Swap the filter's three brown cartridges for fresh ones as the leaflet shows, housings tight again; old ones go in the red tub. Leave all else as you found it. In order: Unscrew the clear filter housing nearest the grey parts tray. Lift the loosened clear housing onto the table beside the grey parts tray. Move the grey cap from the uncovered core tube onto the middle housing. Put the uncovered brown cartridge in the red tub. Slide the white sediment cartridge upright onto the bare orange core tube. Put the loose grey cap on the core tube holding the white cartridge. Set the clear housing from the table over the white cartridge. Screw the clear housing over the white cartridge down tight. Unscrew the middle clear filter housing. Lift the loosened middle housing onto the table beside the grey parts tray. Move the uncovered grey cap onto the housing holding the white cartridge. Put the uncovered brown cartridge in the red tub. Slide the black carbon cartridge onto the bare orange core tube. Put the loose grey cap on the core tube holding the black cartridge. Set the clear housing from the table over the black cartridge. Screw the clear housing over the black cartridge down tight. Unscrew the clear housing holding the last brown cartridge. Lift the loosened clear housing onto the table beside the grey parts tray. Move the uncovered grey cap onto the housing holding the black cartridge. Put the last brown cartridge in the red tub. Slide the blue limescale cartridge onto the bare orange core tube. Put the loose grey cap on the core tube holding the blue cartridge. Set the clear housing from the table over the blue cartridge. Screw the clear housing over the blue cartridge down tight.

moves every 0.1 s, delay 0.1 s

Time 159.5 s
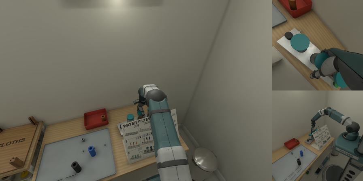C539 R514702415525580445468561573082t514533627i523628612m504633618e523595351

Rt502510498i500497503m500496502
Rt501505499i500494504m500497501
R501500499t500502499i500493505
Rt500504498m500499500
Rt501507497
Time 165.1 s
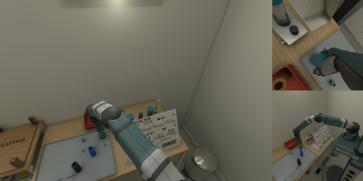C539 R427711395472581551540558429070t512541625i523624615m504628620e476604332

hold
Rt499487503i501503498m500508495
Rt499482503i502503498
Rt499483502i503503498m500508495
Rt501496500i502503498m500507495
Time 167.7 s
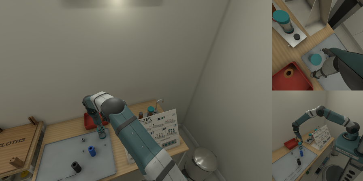C539 R427690396471580553538560430096t514528627i526638604m504643611e480587329

R528500508504534505500
R537500510504545507500t500493498i499481503m500488500
R542500513504552509500t500500499i500487500m500488500
R543499515504554510500t500504499i500488500m500488500
R543499516503555512500t500506500i500487501m500488500
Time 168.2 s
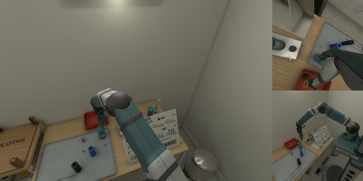C539 R445690401507574567478567429067t515506625i521588625m504589626e488579330

R543499516503556513500t500508500i500489500m500489500
R543499516503555514500t500509500i500495500m500495500
R544499517502554515500t500503500i500497500m500495500
R544498518502555516500t500503500
R545498518502554518500t500501500i500498500m500499500
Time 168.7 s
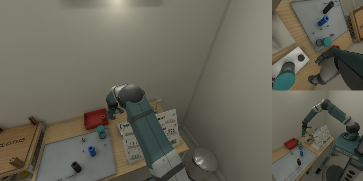C539 R469689409545578543417554488046t515516625i521576626m504576626e500574334

R546498518502553519500t500506499i500495499m500498499
R547499518502553520500t500502500i500499500m499500500
R548501518503553521500i500501500
R548502518503552522500m500501500
R549503517504550523500
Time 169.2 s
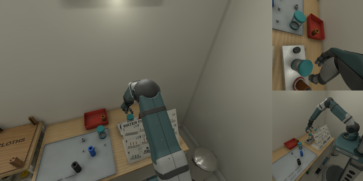C539 R492690417536593503431524569041t515518625i521574625m504575625e514571337

R548504516505547523500
R540505512504538519500
R529506508503527514500
R517509504502515508500
R508510502501507503500
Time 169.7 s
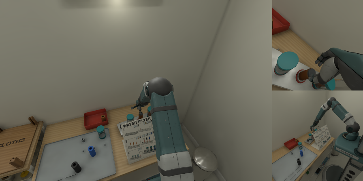C539 R509692423502600496486504599042t515518625i521575625m504576625e523572340

R503507501
hold
hold
hold
R500507499500500500500
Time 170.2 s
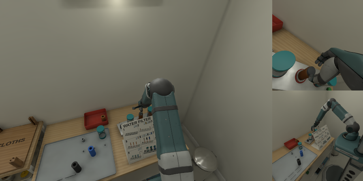C539 R510695423500600496488504599042t515518625i521575625m504576625e524573341

R500514499
R500516500
R501514500
R501508500
R500503499
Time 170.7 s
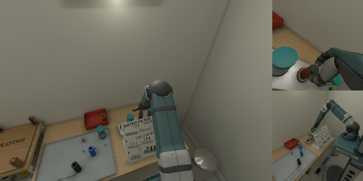C539 R511701423500600496489504599042t515518625i521575625m504576625e524578343

hold
R500500500
Rt500507500i500494500m500494500
Rt500513500i500488500m500488500
Rt500512500i500488500m500488500
Rt500502500i500499500m500500499
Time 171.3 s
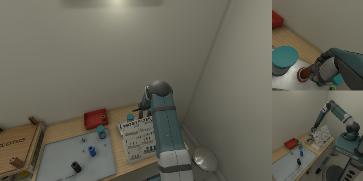C539 R511701423500600496489504599027t515526625i521568626m504568625e524578343

Rt501506498i500497498m500502499
Rt501512496i499494497m500501499
Rt501512496i499492497m500498499
R500499500t501512497i499490498m500496499
R500497500i500489498
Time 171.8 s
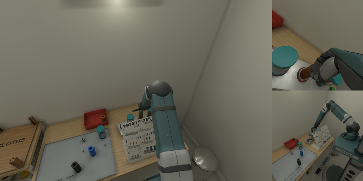C539 R511701423500600496489504599025t515528624i521569625m504568624e524578343

R500490500
R497482499
R485480493500497500500
R471483485500494500500
R457490479500491500500
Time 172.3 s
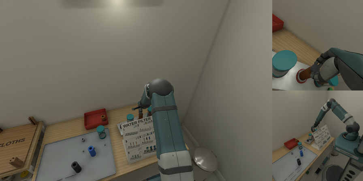C539 R507695421500600496486504599025t515527624i521568625m504567624e521572339

R452496477500490500500
R460501481500492500500
R473504487500495500500
R486507493
R494508497500499500500
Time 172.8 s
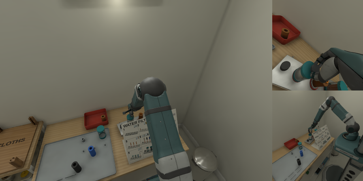C539 R489694412501600497473503596025t515527624i521568625m504567624e514570336

R498506500
hold
hold
Rt501506499i500496499m500499500
R500501500t500501500i500501500m500501500
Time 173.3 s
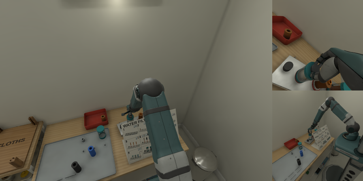C539 R488695412501600497473503596025t515527624i521567625m504566624e513571337

R500500500t500498500i500503500m500502500
R500498500t500496500i500505500m500504500
R500490500t500490499i500511500m500510500
R503483501t501489500i500510500m500510501
R516483508499503500500t501493500i500506500
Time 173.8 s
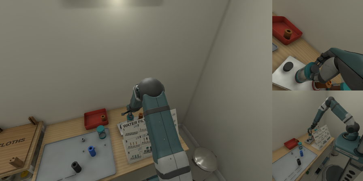C539 R488693412501600497473503596041t514519624i521576625m504574624e514568335

R532490516499507500500
R544505522499509500500m500502500
R547519523499509500500m500501500
R538526518499508500500
R526526512500505500500
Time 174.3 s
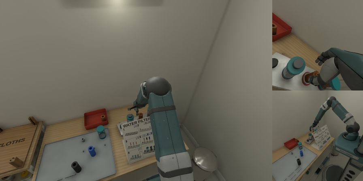C539 R505694420501600495485505599050t515514624i521579625m504579625e522573340

R514525506
R506523502
R502521501500500500500
R501517500
R501511500
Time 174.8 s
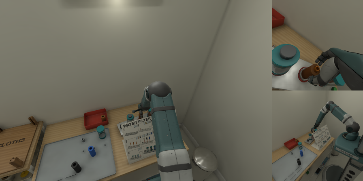C539 R510706423501600495488506599050t515514624i521579625m504579625e523582345

hold
R500500500
hold
Rt500506500i500494500m500494500
Rt500512500i500488500m500488500
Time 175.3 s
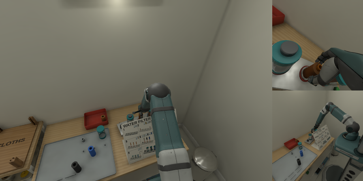C539 R510708423501600495488505599047t515515624i521578625m504578625e523583346

Rt500512500i500488500m500488500
Rt500504500i500496500m500499500
Rt500503499m500501499
Rt501508498i499496499m500500499
Rt501512497i499493498m500497499
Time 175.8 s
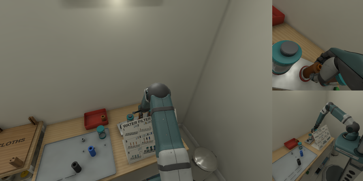C539 R510708423501600495488505599032t515524624i521571626m504570625e523583346

R500499500t501510498i500492498
R500497500t501511497i500490497m500495499
R500487500t501511498i500490498
R500476499
R500463499
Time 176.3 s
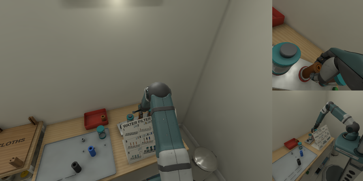C539 R510703423501600495488505599030t515524624i521569625m504568625e523579344

R500455500
R500451500
R498453500
R488462503500498500500
R475473506500496500500
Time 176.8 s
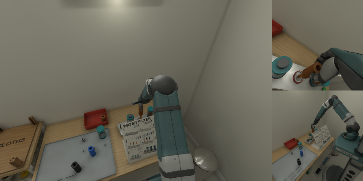C539 R509680423501600495487505599030t515524624i521569625m504568625e524565335

R456485510499492500500
R440492513499490500500
R431499512500489500500
R430503509500489500500
R429507505500489500500
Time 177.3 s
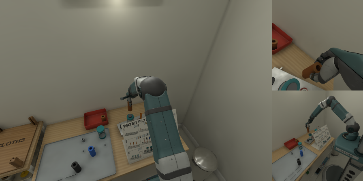C539 R480677429502600494471506596030t515524624i521569625m504568625e512571336

R429509502500489501500
R429510498501489501500
R429510495501489501500
R430510490500490501500
R431510487500490501500
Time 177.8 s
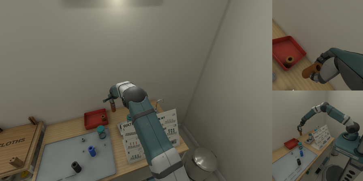C539 R445682427503600495453506588030t515524624i521569625m504568625e496584338

R432510482501490501500
R437509480501490500500
R451508482500492500500
R465508487500495500500
R481509492500497501500
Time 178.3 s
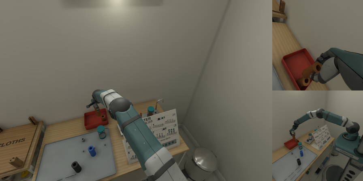C539 R417686419504600495441506580030t515524624i522569625m504568625e484597336

R491510496
hold
R500502500
hold
hold
R500509499501500501500
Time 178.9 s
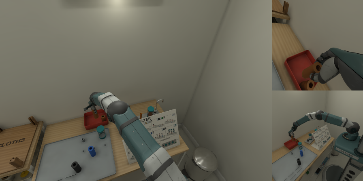C539 R415689418503600496440505580030t515524624i522569625m504568625e482599336

R501521499
R501532499
R501538500
R500539500
R500536500501500501500
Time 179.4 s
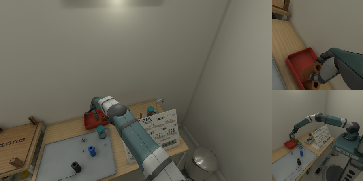C539 R415703418503600496440505580030t515524624i522569625m504568625e481609337

R500527500
R501518500
R501512500500500500500
R500509500
hold
